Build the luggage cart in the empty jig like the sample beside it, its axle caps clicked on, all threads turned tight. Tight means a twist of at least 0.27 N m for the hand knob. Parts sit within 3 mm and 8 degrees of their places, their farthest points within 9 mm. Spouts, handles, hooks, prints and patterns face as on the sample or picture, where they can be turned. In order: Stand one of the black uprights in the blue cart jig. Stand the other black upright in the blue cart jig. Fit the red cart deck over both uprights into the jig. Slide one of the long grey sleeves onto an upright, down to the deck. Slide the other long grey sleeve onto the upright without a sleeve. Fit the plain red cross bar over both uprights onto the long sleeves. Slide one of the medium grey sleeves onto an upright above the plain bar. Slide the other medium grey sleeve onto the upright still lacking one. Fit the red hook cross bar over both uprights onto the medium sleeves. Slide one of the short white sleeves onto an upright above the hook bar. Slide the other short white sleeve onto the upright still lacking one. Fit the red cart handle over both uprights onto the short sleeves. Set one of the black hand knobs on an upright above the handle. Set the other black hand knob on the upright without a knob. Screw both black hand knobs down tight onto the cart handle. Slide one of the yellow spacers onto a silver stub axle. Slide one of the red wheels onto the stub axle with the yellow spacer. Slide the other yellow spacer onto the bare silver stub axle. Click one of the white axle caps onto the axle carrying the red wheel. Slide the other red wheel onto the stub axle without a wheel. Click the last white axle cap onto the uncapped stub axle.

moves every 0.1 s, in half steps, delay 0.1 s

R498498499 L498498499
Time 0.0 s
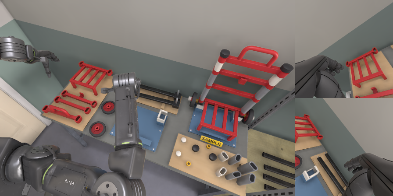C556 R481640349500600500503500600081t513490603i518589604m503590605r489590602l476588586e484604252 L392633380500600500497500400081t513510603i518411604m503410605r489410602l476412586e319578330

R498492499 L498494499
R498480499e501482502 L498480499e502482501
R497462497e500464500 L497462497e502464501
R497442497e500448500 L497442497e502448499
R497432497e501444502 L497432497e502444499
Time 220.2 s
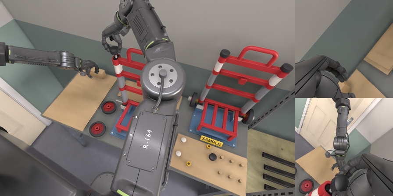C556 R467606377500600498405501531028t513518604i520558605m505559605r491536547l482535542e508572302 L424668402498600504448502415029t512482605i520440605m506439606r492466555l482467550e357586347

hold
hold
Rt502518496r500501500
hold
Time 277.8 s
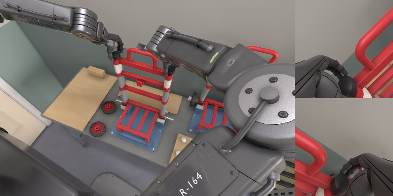C556 R522611355500600498541501591044t512511605i520568606m505567606r492534555l482533548e543548266 L468611377500600499475499403044t513489604i520432606m505432605r492467554l482467547e391545345

R499498498502364501500 L497498497502362501500r500499501l500500501e655436438
R503498497502372501500l500500501 L499494496503370503500l500500502e644460443
R501498498503396503500l500500501 L499494496502394501500e616482453
R499498498503424503500 L499496496501424502500e589494462
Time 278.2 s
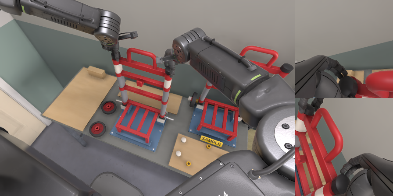C556 R522611355502600499469502595045t512511605i520568606m505567606r492534555l482533549e551561263 L468611377501600500547500412044t513489604i520432606m506432605r492466555l482467549e412537336

R496498499503456503500 L497498497501456502500
R494498500502478501500
hold
hold
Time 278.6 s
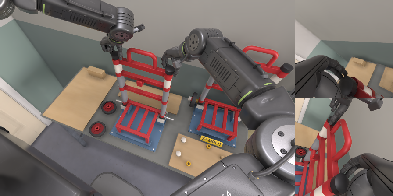C556 R522611355500600500445500584045t512511605i520568606m505567606r492534555l482532550e552565264 L468611377500600500569500427044t513489604i520432606m506432605r492466555l482467550e419536333

hold
R498498499
Rt500505500i500495500m500495500 L499500498500502500500t500495500i500505500m500505500
R498498499500504500500 L497500497499504498500
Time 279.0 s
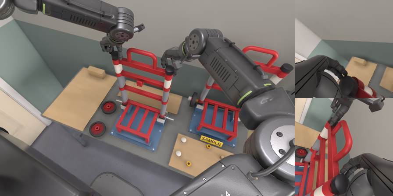C556 R522611355500600500445500584044t512511605i520568606m505567606r492534555l482532550e552565264 L468611377500600500569501427044t513489605i520432606m506433605r492466555l482467550e419536333

R497498497500516500500t500505500i500495500m501495500 L497498497499516498500i500505500m500505500
R497498497500532500500t500505500i500494500m501494500 L497498497500532500500t500496500i500506500m500505500
R497498497500558500500t500504500i500494500m500494500 L496498499500558500500t499496500i500506500m500505500
R498498499500588500500t500504500i500494500m500499500 L498498499500588500500i500506500m500501500e426496524
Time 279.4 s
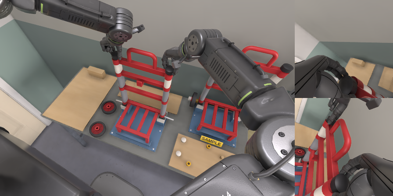C556 R522611355500600500454500589032t512516605i520561606m506561606r492534555l482532550e552563263 L468611377500600500561500421033t513484605i520439606m506439606r492466555l482467550e416535333

R498500499500610500500i500498499m500497498 L498500499500610500500t500494499i500503499m500502499e398506535
R496498499500624500500t502511498i499496499m500494498r500500499l500501499 L499500498498624501500t501487497i499506498m500505498r500500498l500500498e369542559
R498498499500628500500t502517496i499493498m499490497r500500497l501500498e441434536 L498500499500628500500t501481495i499508497m499508497e357572569
R500498500502632499500t503518495i499492498m499489497l501500498 L498498501499630498500t501483496i499509498r500500497l501500498
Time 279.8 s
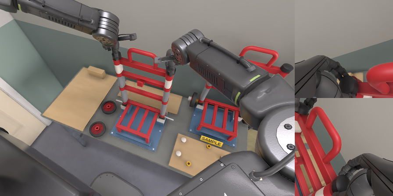C556 R522611355500600499510501599029t512518605i520558605m506560605r492534555l482533550e545550264 L468611376499600499506499400029t513482604i520440605m505440605r492466555l482467549e397539340

R500498500502632499500t503518495i499491498m499488496l501500498 L498498501501630498500t501483496i499511498m500509498l501499498
R501498498501632498500r500500498l500500498e417468576 L498498499499630498500r500500498
R501498496499632498500t502518495r500500498l500500498e404472581 L499498496499630498500m500508498r500500498l500500498
R499498496499632498500r500500498l500500498 L499498496499630498500
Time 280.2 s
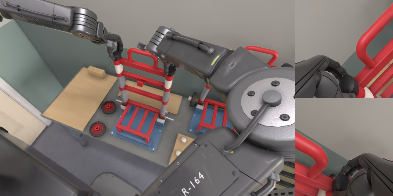C556 R522612355499600500567501574027t513519604i520557605m505560605r492534552l483533547e537545271 L468611377499600499446499416028t514482604i520440605m505441605r492466552l483466547e383548345

R498498494500628500500e391488580 L499498498501626498500t500482495r500500498l500500498
R497500495500618500500t501518495r500500498l500500498e376486572 L500498500501616496500
R497498495500592500500e383484558 L501498498499590496500r500500498l500499498
R497496495500556500500 L501498496499556496500
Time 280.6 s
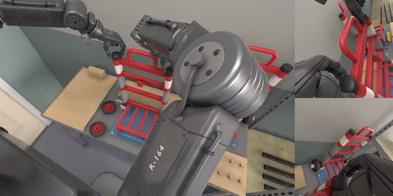C556 R522612355499600500599501513027t513519604i520557605m505560605r492534550l482533545e521542283 L468611377499600501405499470028t513482604i520440606m505442605r492466550l482466545e375559349

Rr499501499l500501499
Lr499499499l500499499
hold
hold
